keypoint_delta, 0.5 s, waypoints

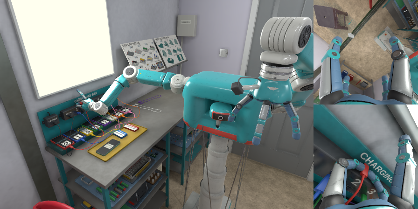R -533 532 1188, -83 6 56, 56 0 83, 11, tips 0 -12 111, 89 0 115, 0 12 111, -89 0 114. L 257 254 409, -1 100 0, -83 -1 56, 126, tips 0 73 123, 73 0 123, 0 -73 123, -73 0 123. Base. Camera 741, -1 42 91, 100 2 0

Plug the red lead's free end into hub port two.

R532491478514553503502553485t500514489i489500506m500479483r511500506 L499500500m500500500 B500500500
